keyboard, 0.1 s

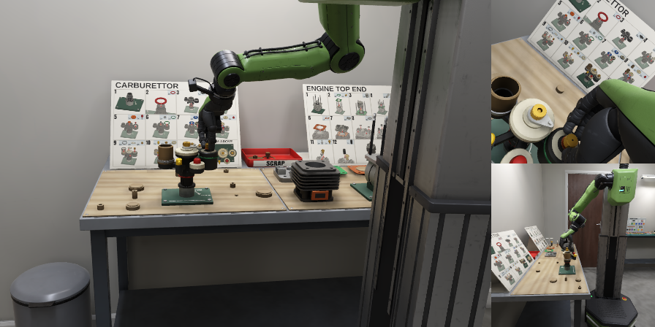R -86 270 1125, 1 100 -4, -33 4 94, 16, tips 12 30 124, 24 62 125, 6 62 124, -10 41 59. Base. Camera 414, 1 27 96, 100 -4 0

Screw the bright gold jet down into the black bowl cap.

> i1 q11 j1
